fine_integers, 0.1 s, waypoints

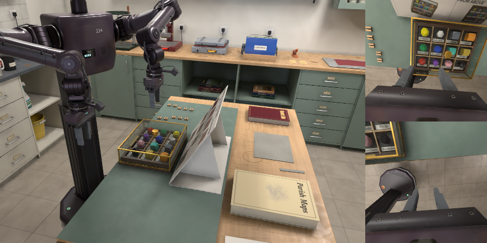R 446 -291 160, 0 0 -100, 43 -90 0, 36. L 480 46 210, 0 -1 -100, 44 -90 1, 60. Base. Camera 1260 -734 673, -56 70 -45, 77 63 2
44560,-29137,16027,-30622,-7006,-21,3604,47979,4594,20982,30550,7029,32,6029,0,0,0

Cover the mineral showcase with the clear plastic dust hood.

44619,-29283,15949,-30610,-6968,-78,3604,47439,5182,21519,30587,7041,-35,6029,41,44,-6
